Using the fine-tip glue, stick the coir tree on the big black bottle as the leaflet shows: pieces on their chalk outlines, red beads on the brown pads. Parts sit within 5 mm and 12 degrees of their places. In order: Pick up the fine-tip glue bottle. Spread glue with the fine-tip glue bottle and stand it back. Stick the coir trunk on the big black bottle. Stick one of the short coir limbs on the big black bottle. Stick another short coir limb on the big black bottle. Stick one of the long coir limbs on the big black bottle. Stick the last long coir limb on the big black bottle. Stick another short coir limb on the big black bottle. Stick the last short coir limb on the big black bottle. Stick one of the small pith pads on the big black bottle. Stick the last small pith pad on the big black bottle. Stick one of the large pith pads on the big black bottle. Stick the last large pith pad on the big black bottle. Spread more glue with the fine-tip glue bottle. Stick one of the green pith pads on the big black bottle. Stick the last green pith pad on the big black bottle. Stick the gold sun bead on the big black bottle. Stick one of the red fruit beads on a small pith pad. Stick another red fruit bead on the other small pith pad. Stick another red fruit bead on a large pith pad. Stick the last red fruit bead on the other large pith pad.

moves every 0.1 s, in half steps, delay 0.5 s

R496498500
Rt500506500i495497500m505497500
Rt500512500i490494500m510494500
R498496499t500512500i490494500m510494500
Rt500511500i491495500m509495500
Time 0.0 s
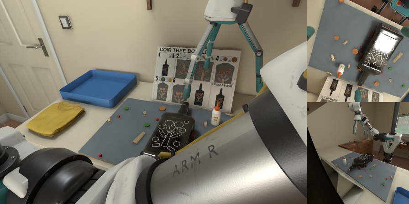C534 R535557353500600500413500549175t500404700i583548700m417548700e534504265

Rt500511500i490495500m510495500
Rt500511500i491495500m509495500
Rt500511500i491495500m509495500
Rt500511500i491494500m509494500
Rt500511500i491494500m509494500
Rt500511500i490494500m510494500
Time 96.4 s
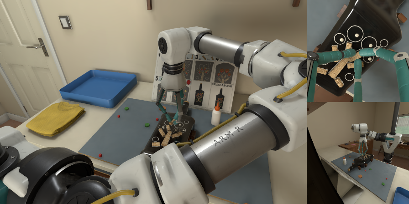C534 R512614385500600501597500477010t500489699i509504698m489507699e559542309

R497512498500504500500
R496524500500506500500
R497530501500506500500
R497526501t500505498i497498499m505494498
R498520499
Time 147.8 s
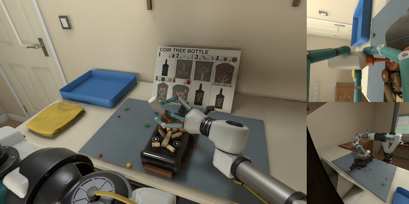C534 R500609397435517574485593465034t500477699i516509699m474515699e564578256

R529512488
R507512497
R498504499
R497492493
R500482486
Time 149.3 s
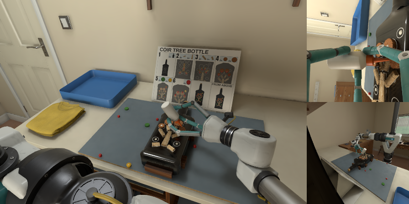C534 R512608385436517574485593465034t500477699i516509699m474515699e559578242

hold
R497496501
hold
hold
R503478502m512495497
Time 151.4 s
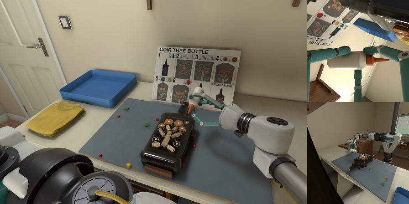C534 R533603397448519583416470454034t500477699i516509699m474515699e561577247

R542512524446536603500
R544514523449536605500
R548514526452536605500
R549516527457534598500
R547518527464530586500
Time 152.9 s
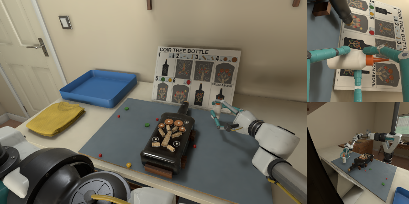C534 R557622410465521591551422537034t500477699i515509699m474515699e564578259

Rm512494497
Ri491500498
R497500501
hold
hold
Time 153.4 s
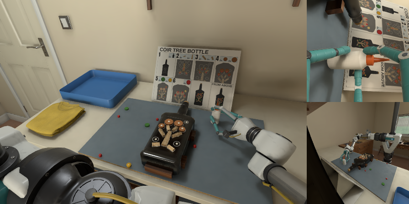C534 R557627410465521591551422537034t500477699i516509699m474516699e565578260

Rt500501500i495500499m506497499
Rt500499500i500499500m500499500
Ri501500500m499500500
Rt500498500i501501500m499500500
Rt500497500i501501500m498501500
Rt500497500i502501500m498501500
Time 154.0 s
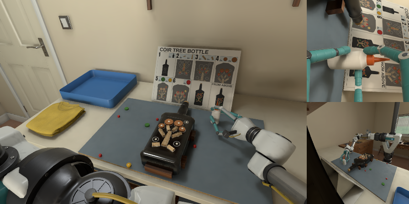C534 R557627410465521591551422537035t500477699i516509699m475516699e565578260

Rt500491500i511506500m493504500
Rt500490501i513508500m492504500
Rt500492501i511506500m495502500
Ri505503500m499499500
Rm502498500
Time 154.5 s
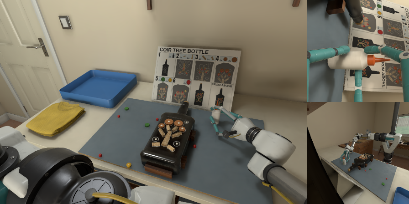C534 R557627410465521591551422537039t500475699i518510700m472517699e565578260

Rt500499500m503498500
hold
hold
R506482480
R511464460
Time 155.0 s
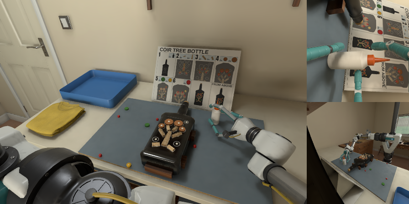C534 R557627410465521591551422537063t500463700i532518700m465520699e565578260

R518446435500498496500
R511436427499496487500
R478436441497490467500
R440442464494484446500t500503500i497499500m502499500
R409452490491476428500t500509500i493496500m507496500
R397464505489470417500t500513500i489494500m510494500
R396474514486462410500t500506500i491494500m510494500
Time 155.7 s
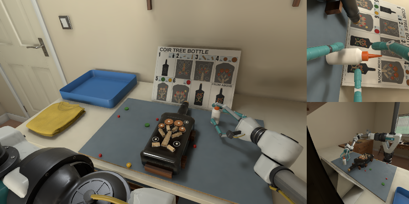C534 R559623405466522591550422537061t500463700i532518700m468519699e563577254

R400480519485456408500t500505500i496497500m504498500
R406484521483450408500i499499500
R409488523481444410500t500508498i493497498m506497498
R411490524479438413500t500501500i499500500m502499500
R410490526479434418500
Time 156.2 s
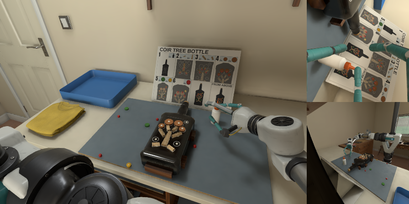C534 R548612397467538586512411544045t500472700i525515700m474515699e560576246

R411492528477430424500
R409494527476426430500e489414647
R408500529473420435500e477412651
R407502531472418440500
R404506531469414445500
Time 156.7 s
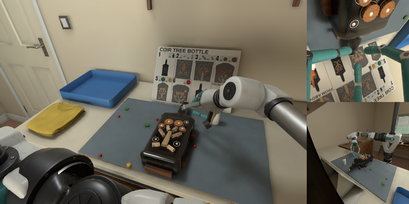C534 R526612401474570566434437541029t500479699i518511699m481511699e566561270

R401510532467412451500
R396520533466410457500
R394530537466410464500
R399544535468418472500
R411552531470430481500e419510631
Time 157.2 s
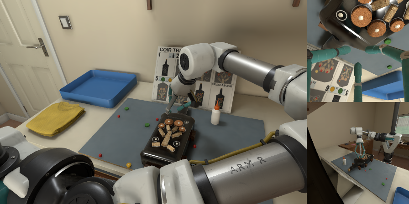C534 R508613406484591539401484498032t500477700i520512700m481511699e560542303

R436554519479450489500
R460548510488472492500
R485534502497488498500
hold
R498504499
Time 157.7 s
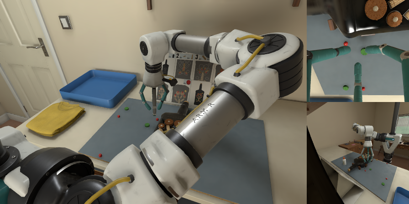C534 R488620411497600508420502439032t500477700i520512700m481511699e542538338

hold
R496498500
hold
R497506501500496500500
R497526498498490499500
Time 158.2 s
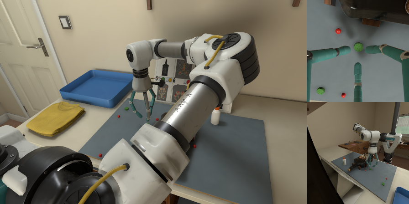C534 R482628413500600500432500426032t500477700i520512700m481511699e538540345

R497544498498484499500
R497550498501486498500
R498544499501490498500
R498534499
R498524499500498500500
hold
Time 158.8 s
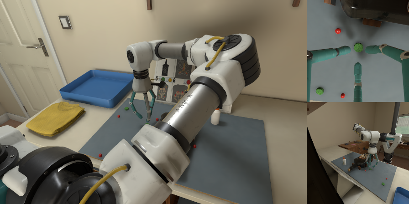C534 R481631412500600500435500424032t500477700i520512700m481511699e538542346

hold
Rt500502500i499499500m501499500
Rt500506500i496497500m504498500
hold
Rt500506500i496498500m504498500
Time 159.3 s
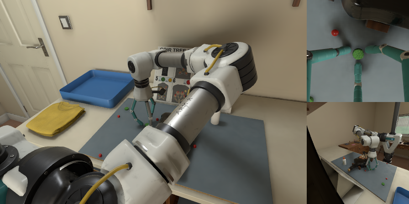C534 R481639413500600500439500420032t500477700i520512700m481511699e538546347

R497500498t500504500i496498500m504497500
Ri496498500m504497500
Rt500504498i495497498m504497498
Rt500506497i494497497m506497497
hold
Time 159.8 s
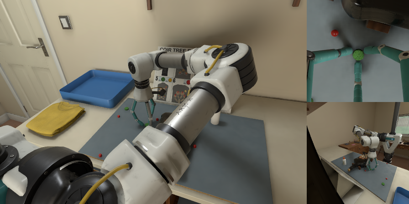C534 R482639413500600500439500420023t500483700i516509699m484510699e538546347

Rt500505499
Rt500504499
hold
hold
R498484499
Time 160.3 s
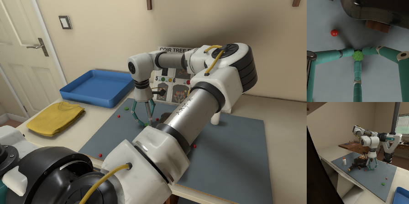C534 R481639412500600500439500420019t500485699i514508699m486508699e538546347

R499466497
R507432485500496500500
R517408466500492500500
R535396437500488500500
R551402412500486500500e553458401
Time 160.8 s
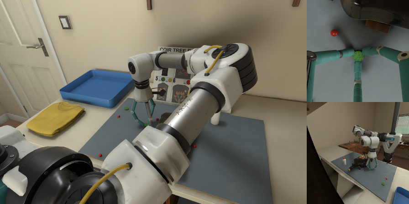C534 R481639412500600500439500421019t500485699i514508699m486508699e538546347

R564416392500484500500
R570432379498482499500
R574448372498480499500i495495498m506498498
R576462370498482499500
R573480374498484499500e553526361
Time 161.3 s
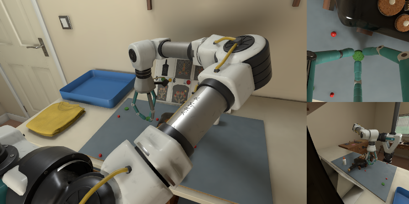C534 R487622404500600501444501417018t500486699i514509699m486508699e544538335

R566496385498488499500i493498498e542530370
R548514414e530534405
R530524446496496500500e520532442
R512522474
hold
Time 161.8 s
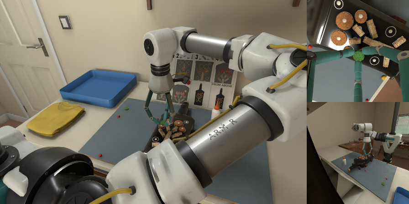C534 R502612380500600502454501411018t500486699i515507699m487509698e556537312

hold
hold
Ri493499498m507496498
hold
R498504499
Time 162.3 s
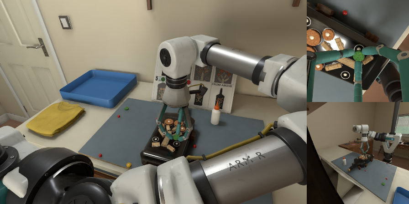C534 R511615365500600500459500409018t500486699i515508699m486509698e562543293

R501516498
R501526498
R500526500
R497522501t500502500i493498498m508498498
R497516501
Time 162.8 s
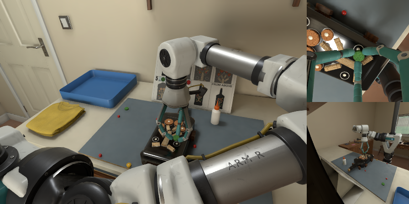C534 R510615365500600500459500409019t500486699i514508699m485508699e562543294

R498512499
hold
Rt500501499i496499499m504499499
R496498500t500499500i500500501m500499500
R497496501i501501500m499501500
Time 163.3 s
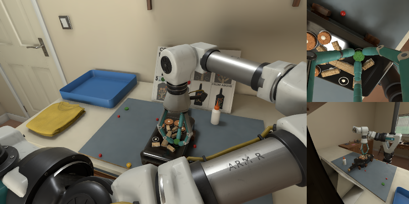C534 R511620365500600500459500409019t500486699i514508699m485509699e563545294

Rt500498500i501501500m498501500
Rt500498500i502502500m498502500
Rt500497500i502501500
Rt500496500i502501500
Rt500496500
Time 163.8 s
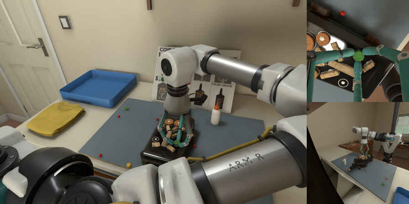C534 R511621365500600500459500409021t500485699i515509699m484509699e563546294

R496494500
R494478501i501500500
R489462510
R468458539503498499500e484472540
R444466576t500498500i502501500m498501500e471460583
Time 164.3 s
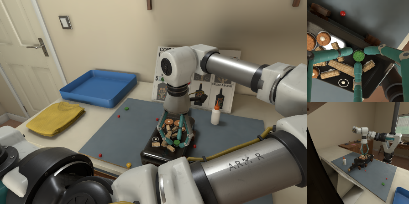C534 R511621365500600500459500409028t500480699i518511699m482510699e563546294

R421482609500496500500
R407496628500496500500
R401506636500494500500
R400510638502492501500e426494645
R400514638502492501500e416498639
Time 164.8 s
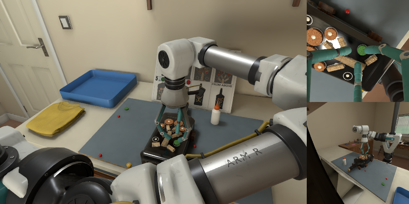C534 R509616369500600501459501409029t500479699i518511699m482511699e562543296

R400518638503492499500
R400522638503494499500
R401524636503494499500
R401526636503494499500
R402528635503494499500
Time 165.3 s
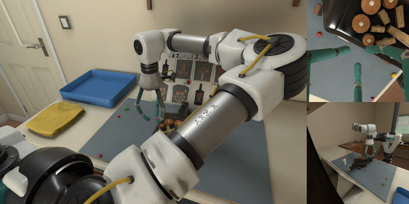C534 R487616399500600499463499407033t500477699i520512699m480512699e545537333

R407530628504494500500
R416532617
R436530590
R456526562503498499500
R480516532
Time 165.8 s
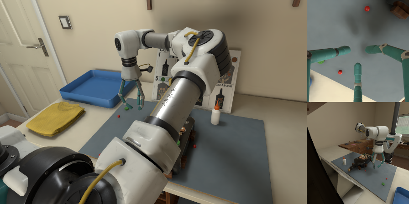C534 R466622429500600499468499405033t500477699i520512699m480512699e521542360

hold
R498500503
R498498499
hold
hold
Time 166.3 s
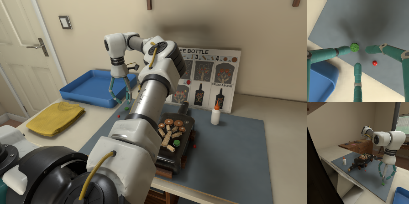C534 R454628447500600499470499405033t500477699i520512699m480512699e503549371

R498520499
R498540499
R498554499
R500550500
R498536499
R498526499
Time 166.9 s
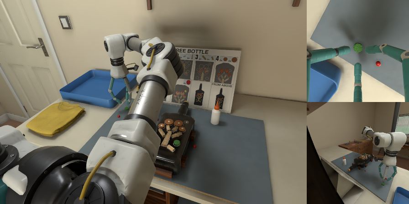C534 R453628448500600500470500405033t500477699i520512699m480512699e501551372

R497516498
R498506499
hold
R498500499t500504501i496498501m504498501
Rt500510501i491495501m508495501
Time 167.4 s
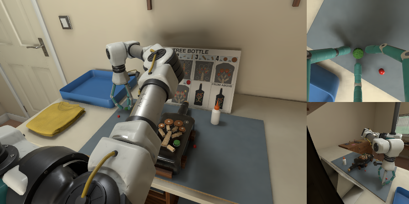C534 R454637448500600500470500405033t500477699i520512699m480512699e502555373

Rt500503499i495498499m505497499
Rt500506498i491495497m509495497
Rt500506498i492495497m508495497
hold
hold
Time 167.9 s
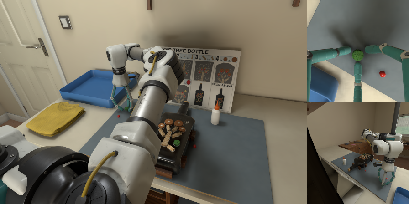C534 R454639448500600500470500405025t500482700i517510700m483510700e502556373

hold
R498482496
R502464489
R517440459e542456472
R536428421500498500500e576440451
R556426386e607434428
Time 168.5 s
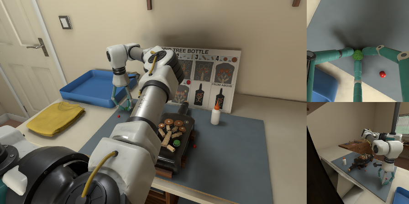C534 R454639448500600500470500405019t500484699i514508699m487507699e502556373

R565432364499496502500e619442414
R570440353497494501500e619450403
R572444349497494501500e614456395
R572450349497494501500i493494498m505497499e608466386
R571454348497494501500e600474381
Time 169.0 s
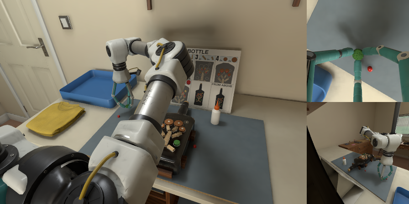C534 R457630440501600501471501404018t500484699i514508699m487507699e508550369

R572460346497494501500
R572466346496494500500
R571476351
R564486363497496498500
R549502394e550514399
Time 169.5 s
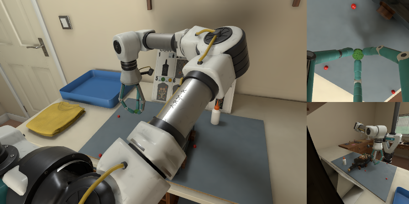C534 R475617406500600502475502403018t500484699i514509699m487507699e538536342

R531514429
R515516465
Ri494493497m505498498
hold
hold
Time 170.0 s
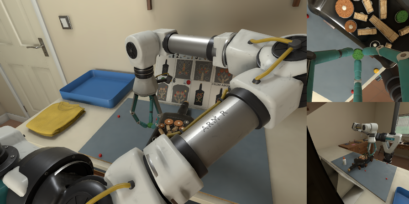C534 R489613376500600501478501402018t500484699i514509699m488507699e554537315

hold
R496510500500492500500m503497499
R496520500500486500500
R496526500500486500500
R497524501
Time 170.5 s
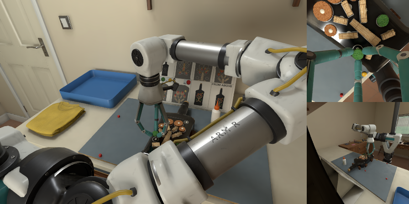C534 R492615372500600500478500402018t500484699i515508699m488508699e556538311

R497520498
R497516498
hold
Rt500505498i495496498m502498499
Rt500502500i498499500m501499500
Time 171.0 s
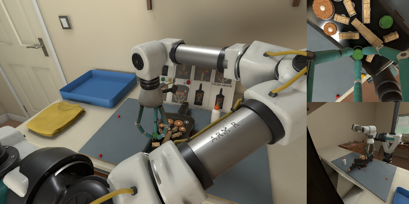C534 R492619372500600500485500401018t500484699i515508699m488507699e557540312

R497498501t500499500i501500500m499500500
Rt500499500i501501500m499501500
Rt500498500i502501500m498501500
Rt500498500i503501500m498501500
Rt500497500i503501500m498501500
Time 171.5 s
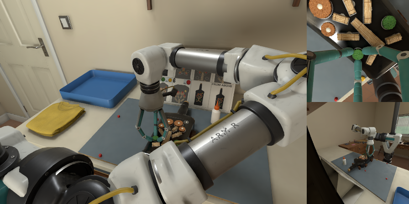C534 R491621372500600500485500401019t500484699i515508699m487507699e557541313

Ri503501500m498501500
Ri501501500
R497486498
R497468498
R480454490500504500500m499501500
R452448474500510500500m498501500
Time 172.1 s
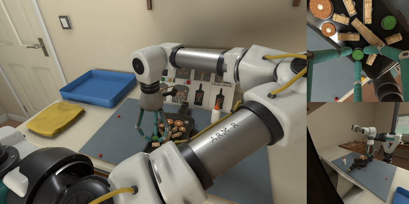C534 R491621372500600500485500401027t500479699i518510699m484509699e557541313

R420466458500518500500i499500500e478462517
R392496443500526500500e466456535
R387532440500528500500
R398562444499528502500
R424572459499522502500
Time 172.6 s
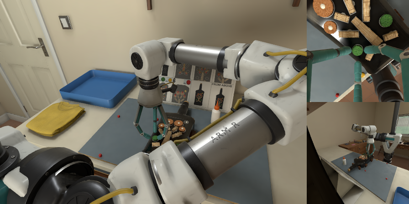C534 R490616371500600500484500401028t500479699i519510699m483510699e556539312

R455568474499514502500
R478548486499508502500
R490526494
hold
hold
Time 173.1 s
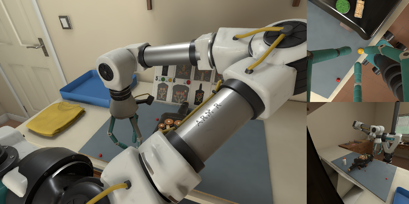C534 R470620360501600501466501406029t500479699i518510699m482511699e549531321

hold
R500520500
R500542500
R500552500e499522516
R497548501
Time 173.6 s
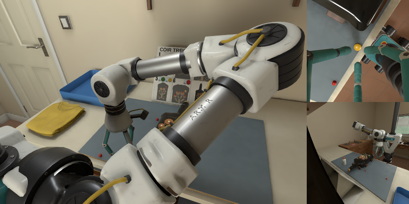C534 R466628358500600500462500408029t500479699i518510699m482511699e546533328

R497536501501500498500
R497526501
R498516499
hold
hold
Rt500503499i497498499m504498499
